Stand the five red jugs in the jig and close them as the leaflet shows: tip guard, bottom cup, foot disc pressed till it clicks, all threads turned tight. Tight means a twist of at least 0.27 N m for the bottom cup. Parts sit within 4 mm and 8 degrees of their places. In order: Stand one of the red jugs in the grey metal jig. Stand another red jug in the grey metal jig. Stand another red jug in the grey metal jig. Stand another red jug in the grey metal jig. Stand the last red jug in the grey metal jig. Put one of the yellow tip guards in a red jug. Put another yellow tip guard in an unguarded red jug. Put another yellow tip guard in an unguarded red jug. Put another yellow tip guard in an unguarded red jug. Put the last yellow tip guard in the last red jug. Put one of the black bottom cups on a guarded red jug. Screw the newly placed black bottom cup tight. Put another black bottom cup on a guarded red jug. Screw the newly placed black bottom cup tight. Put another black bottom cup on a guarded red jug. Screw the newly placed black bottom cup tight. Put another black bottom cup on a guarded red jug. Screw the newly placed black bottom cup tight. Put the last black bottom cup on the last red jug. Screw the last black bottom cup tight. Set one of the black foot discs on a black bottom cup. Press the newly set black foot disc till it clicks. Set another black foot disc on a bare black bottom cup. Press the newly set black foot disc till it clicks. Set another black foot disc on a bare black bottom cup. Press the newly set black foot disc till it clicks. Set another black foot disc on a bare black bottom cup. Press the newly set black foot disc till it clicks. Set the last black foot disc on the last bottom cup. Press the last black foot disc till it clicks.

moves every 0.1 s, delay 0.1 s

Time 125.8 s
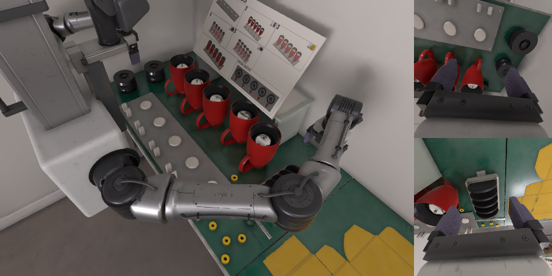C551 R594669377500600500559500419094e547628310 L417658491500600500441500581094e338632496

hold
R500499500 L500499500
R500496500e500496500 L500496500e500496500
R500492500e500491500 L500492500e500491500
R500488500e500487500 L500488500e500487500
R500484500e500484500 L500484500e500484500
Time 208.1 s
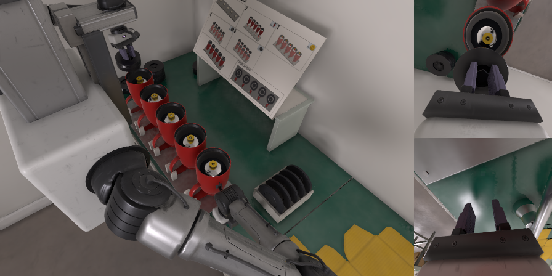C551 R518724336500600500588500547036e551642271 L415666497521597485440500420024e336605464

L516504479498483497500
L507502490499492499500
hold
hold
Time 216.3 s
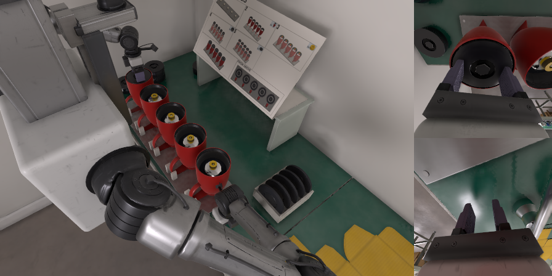C551 R518724336500600500588500547036e551642270 L420681490500600500547500412071e345609472

L500500500500450500500
L500500500500446500500
L500500500500444500500
L500500500500445500500
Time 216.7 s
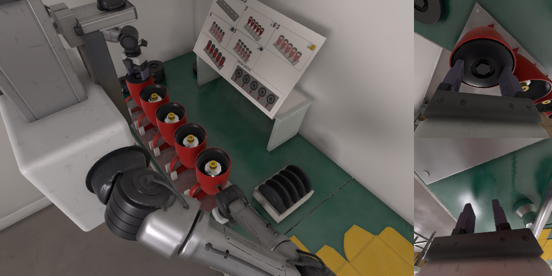C551 R518724336500600500588500547036e551642271 L420681490500600500596500471071e345608472

L500501500500445501500
L500500500500445501500
L500500500500444500500
L500500500500444500500
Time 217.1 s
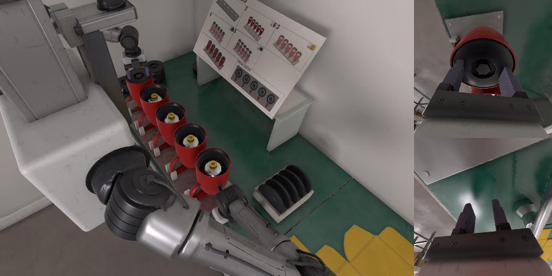C551 R518724336500600500588500547036e551642271 L420681490500600500587500550071e345608472

L500500500500444500500
L500500500500445500500
L500500500500445500500
L500501500500445501500
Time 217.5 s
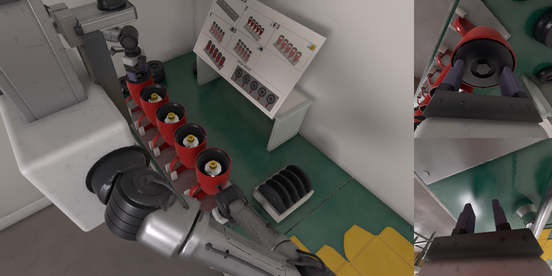C551 R518724336500600500588500547036e551642271 L420681490500600500523500597071e345608472

L500500500500444501500
L500500500500444500500
L500500500500444500500
L500500500500445500500
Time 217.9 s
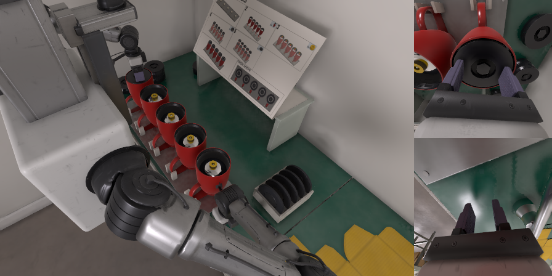C551 R518724336500600500588500547036e551642271 L420681490500600500453500588071e345608472

L500500500500446500500
L500500500500454500500
L500501500500466500500
L500504500500481500500
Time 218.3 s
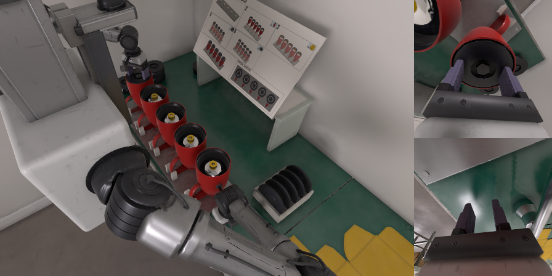C551 R518724336500600500588500547036e551642271 L420681490500600500403500526071e345608472

L500507500500495500500
L500506500500508500500
L500505499500520500500
L500506499500535500500
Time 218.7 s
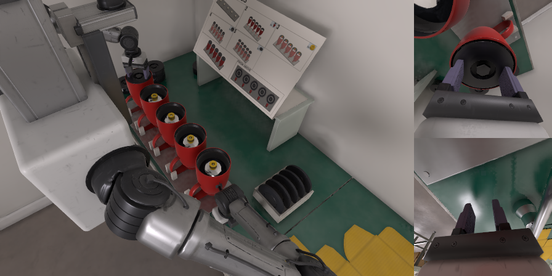C551 R518724336500600500588500547036e551642271 L420681490500600500402500519071e346608472

L500506499500549500500
L500506500499555500500
L500506500499557500500
L500506499500557500500
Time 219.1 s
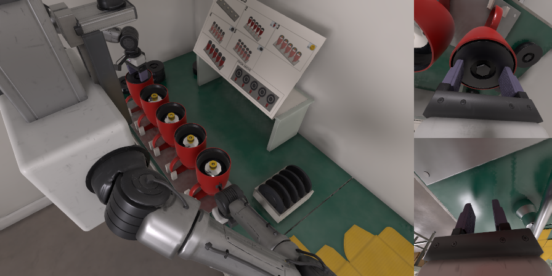C551 R518724336500600500588500547036e551642271 L420681491500600500440500580071e346608472

L500506499500557500500
L500506499500556500500
L500506499500556500500
L500506499500557500500
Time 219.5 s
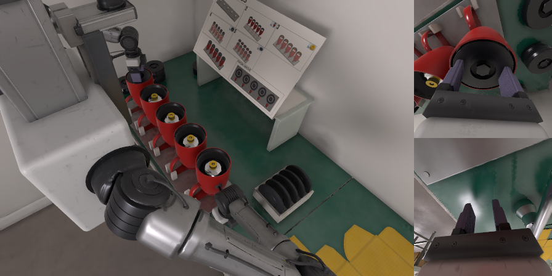C551 R518724336500600500588500547036e551642271 L420682490500600500517500599071e346608472

L500506500499557500500
L500506500499556500500
L500506499500556500500
L500506499500557500500
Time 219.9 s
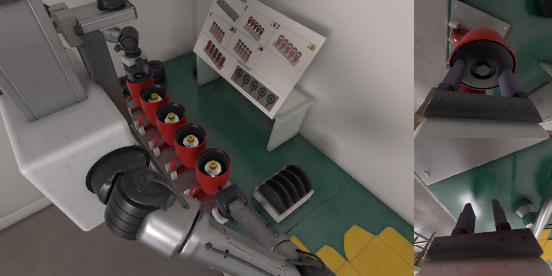C551 R518724336500600500588500547036e551642271 L420682491500600500577500563071e346608473

L500506499500557500500
L500506499500556500500
L500506499500556500500
L500506499500551500500
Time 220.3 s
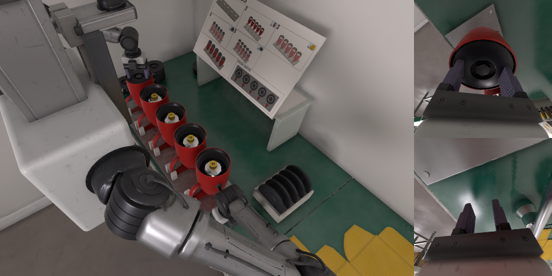C551 R518724336500600500588500547036e551642271 L420682490500600500597500477071e346608473

L500506500500544500500
L500507500500535500500
L500507499500527500500
L500508499500521500500
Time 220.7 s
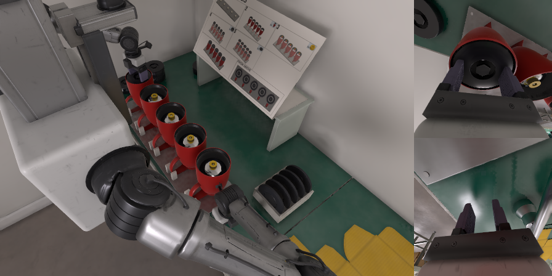C551 R518724336500600500588500547036e551642271 L420682490500600500572500431071e346608473

L500508499500517500500
L500509499500513500500
L500509499500511500500
L500509499500510500500
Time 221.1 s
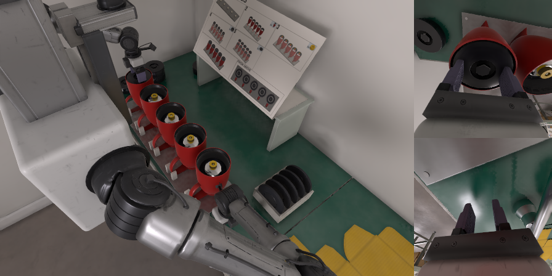C551 R518724336500600500588500547036e551642271 L421682490500600500553500415071e346608473

L500509499500510500500
L500509499500510500500
L500509499500509500500
L500509499500509500500
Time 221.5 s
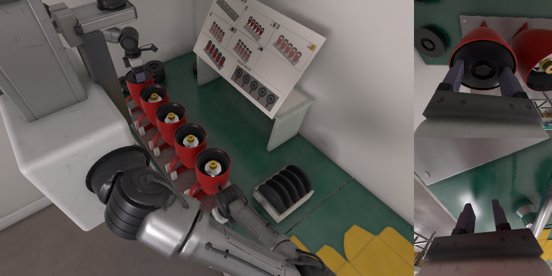C551 R518724336500600500588500547036e551642271 L421682491500600500543500410071e346608473

L499509499500509500500
L499509499500507500500
hold
hold
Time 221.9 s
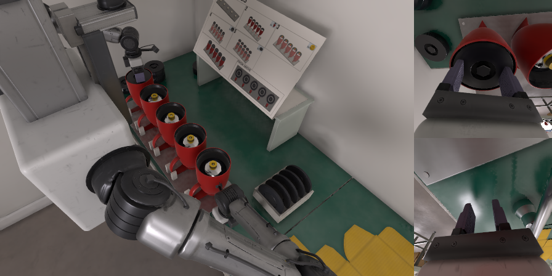C551 R518724336500600500588500547036e551642271 L421682491500600500537500407071e346608473

L499505498
L499500498
L499491499
L498482501500500501500
L495479508500490502500
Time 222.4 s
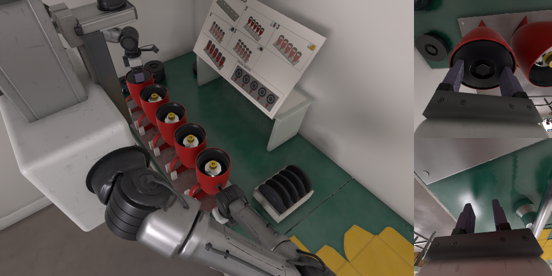C551 R518724336500600500588500547036e551642271 L421681490500600500535500406071e346607472

L492483516499479503460
L488490525500467504460
L484495530501458506460
L482499533501454507500
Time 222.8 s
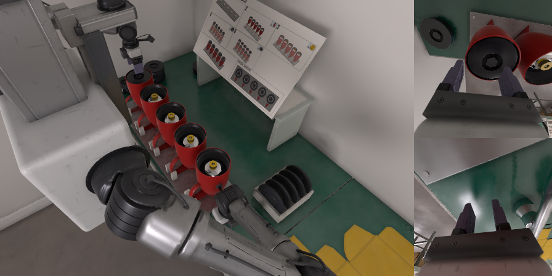C551 R518724336500600500588500547036e551642271 L417674497496600499560502420071e345605472

L482502533502454508465
L483507531504454508500
L484512528506454509500
L485519524506454509500
